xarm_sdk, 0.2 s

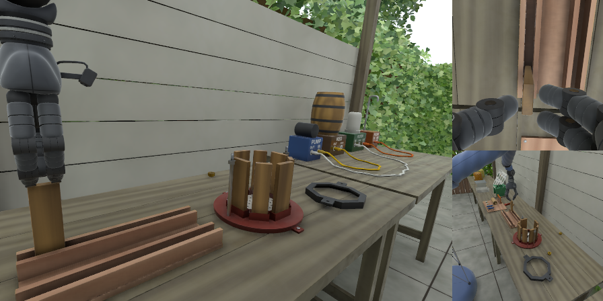R 778 -301 180, -1 -1 -100, -83 56 0, 20, tips 0 -22 176, 15 21 178, -15 21 178. Base. Camera 409 -43 297, 27 -94 -20, -96 -29 6
arm.set_servo_cartesian([778.0, -301.4, 179.8, 180.0, -0.7, -124.1])
arm.set_gripper_position(113)
arm.move_thumb(0.0, -21.6, 175.9)
arm.move_index(15.2, 20.9, 177.5)
arm.move_middle(-15.2, 21.4, 177.6)
base.move(0.0, 0.0, 0.0)

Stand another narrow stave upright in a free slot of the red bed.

arm.set_servo_cartesian([779.2, -301.0, 162.9, 180.0, -0.8, -124.0])
arm.set_gripper_position(50)
arm.move_thumb(0.0, -13.6, 172.9)
arm.move_index(15.2, 13.9, 175.5)
arm.move_middle(-15.2, 14.4, 175.6)
base.move(0.0, -0.1, 0.0)
